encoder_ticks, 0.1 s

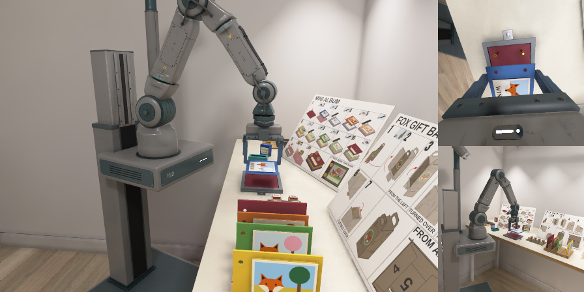R joints -11 20 3 126 -2 34 81, 439 87 77, -1 0 -100, 92 40 -1, 99. Torso joints 479. Base. Camera 791 -773 370, -50 83 -26, 86 52 0
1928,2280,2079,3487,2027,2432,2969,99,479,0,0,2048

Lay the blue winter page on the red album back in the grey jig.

1926,2279,2081,3489,2030,2430,2971,90,479,0,0,2048
